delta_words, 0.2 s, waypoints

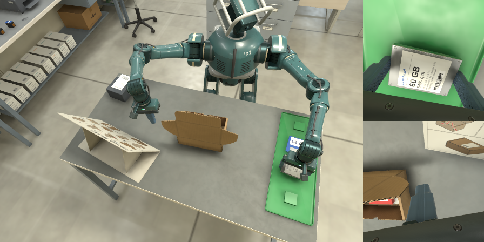R -213 860 590, 13 99 -10, -98 15 14, 0. L 415 1034 396, 1 100 0, -89 1 45, 100. Base. Camera 1059, -8 83 56, 100 9 0

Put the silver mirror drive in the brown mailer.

R right 0 open 1 L left 1 up 26 close 7 B500500500
